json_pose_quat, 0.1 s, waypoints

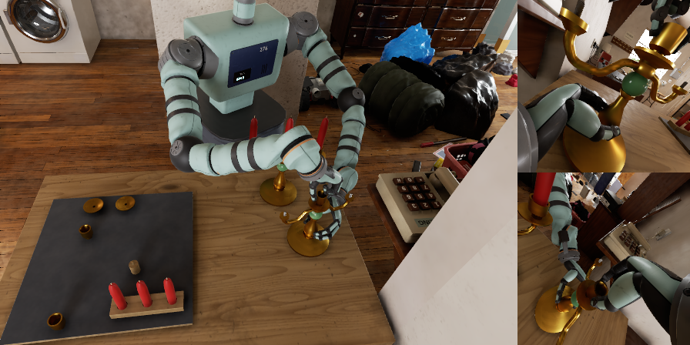R 584 -142 189, -1 0 -100, 47 88 0, 14, tips 9 20 105, 15 55 105, 5 38 58. L 585 -138 51, -14 -95 -26, -99 15 1, 32, tips 13 -15 105, 18 -59 105, 4 -60 105. Base. Camera 884 -623 790, -53 47 -71, 61 79 7
{"right": {"position": [0.584, -0.142, 0.189], "rotation": [0.006, -0.240, -0.971, -0.001], "gripper": 0.014, "thumb": [0.009, 0.020, 0.105], "index": [0.015, 0.055, 0.105], "middle": [0.005, 0.038, 0.058]}, "left": {"position": [0.585, -0.138, 0.051], "rotation": [0.461, 0.520, -0.601, 0.395], "gripper": 0.032, "thumb": [0.013, -0.015, 0.105], "index": [0.018, -0.059, 0.105], "middle": [0.004, -0.060, 0.105]}, "base": [0.000, 0.000, 0.000]}

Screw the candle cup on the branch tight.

{"right": {"position": [0.583, -0.142, 0.190], "rotation": [0.006, -0.242, -0.970, -0.009], "gripper": 0.021, "thumb": [0.013, 0.015, 0.105], "index": [0.012, 0.061, 0.105]}, "left": {"position": [0.585, -0.139, 0.051], "gripper": 0.018, "thumb": [0.015, -0.036, 0.100], "index": [0.017, -0.046, 0.102], "middle": [0.005, -0.053, 0.103]}}
